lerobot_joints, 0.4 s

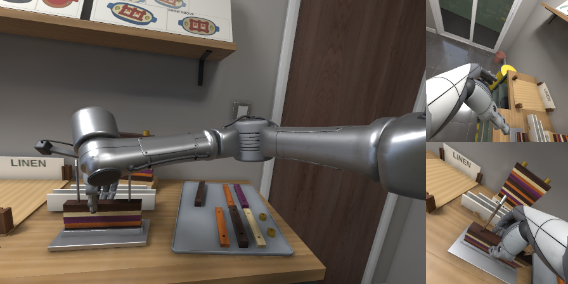R joints 75 34 -74 99 45 -95 114, 719 -62 100, 5 9 -99, 83 -56 -1, 31, tips 15 26 134, 25 74 136, 7 74 136, -11 74 131. L joints 93 82 -59 124 -107 88 -23, 575 230 370, 64 -49 -59, -36 -87 33, 104, tips 9 10 133, 25 -112 135, 7 -113 135, -11 -113 131. Torso joints 712. Base. Camera 195 89 386, 66 -72 -21, -72 -69 9
{"right_j1.pos": 74.9, "right_j2.pos": 34.4, "right_j3.pos": -74.2, "right_j4.pos": 98.5, "right_j5.pos": 44.8, "right_j6.pos": -95.1, "right_j7.pos": 114.0, "right_grip.pos": 30, "right_thumb_x.pos": 14.6, "right_thumb_y.pos": 26.3, "right_thumb_z.pos": 134.1, "right_index_x.pos": 24.8, "right_index_y.pos": 73.9, "right_index_z.pos": 135.7, "right_middle_x.pos": 6.5, "right_middle_y.pos": 74.0, "right_middle_z.pos": 135.6, "right_ring_x.pos": -11.1, "right_ring_y.pos": 74.3, "right_ring_z.pos": 131.3, "left_j1.pos": 93.4, "left_j2.pos": 82.3, "left_j3.pos": -59.2, "left_j4.pos": 124.5, "left_j5.pos": -107.4, "left_j6.pos": 88.1, "left_j7.pos": -22.9, "left_grip.pos": 100, "left_thumb_x.pos": 8.8, "left_thumb_y.pos": 9.9, "left_thumb_z.pos": 133.1, "left_index_x.pos": 24.9, "left_index_y.pos": -112.5, "left_index_z.pos": 134.8, "left_middle_x.pos": 6.5, "left_middle_y.pos": -112.5, "left_middle_z.pos": 135.3, "left_ring_x.pos": -11.4, "left_ring_y.pos": -113.3, "left_ring_z.pos": 131.3, "t1.pos": 711.5, "forward.pos": 0.0, "left.pos": 0.0, "turn_left.pos": 0.0}

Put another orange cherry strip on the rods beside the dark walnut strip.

{"right_j1.pos": 79.6, "right_j2.pos": 36.0, "right_j3.pos": -70.3, "right_j4.pos": 99.9, "right_j5.pos": 50.0, "right_j6.pos": -99.3, "right_j7.pos": 111.9, "right_grip.pos": 30, "right_thumb_x.pos": 14.7, "right_thumb_y.pos": 27.4, "right_thumb_z.pos": 134.5, "right_index_x.pos": 24.8, "right_index_y.pos": 74.1, "right_index_z.pos": 135.7, "right_middle_x.pos": 6.5, "right_middle_y.pos": 74.2, "right_middle_z.pos": 135.6, "right_ring_x.pos": -11.0, "right_ring_y.pos": 74.2, "right_ring_z.pos": 131.4, "left_j1.pos": 93.3, "left_j2.pos": 82.4, "left_j3.pos": -59.2, "left_j4.pos": 124.6, "left_j5.pos": -107.5, "left_j6.pos": 88.0, "left_j7.pos": -22.8, "left_grip.pos": 100, "left_thumb_x.pos": 8.8, "left_thumb_y.pos": 9.9, "left_thumb_z.pos": 133.1, "left_index_x.pos": 24.9, "left_index_y.pos": -112.5, "left_index_z.pos": 134.8, "left_middle_x.pos": 6.5, "left_middle_y.pos": -112.5, "left_middle_z.pos": 135.3, "left_ring_x.pos": -11.4, "left_ring_y.pos": -113.3, "left_ring_z.pos": 131.3, "t1.pos": 712.7, "forward.pos": 0.0, "left.pos": 0.0, "turn_left.pos": 0.0}
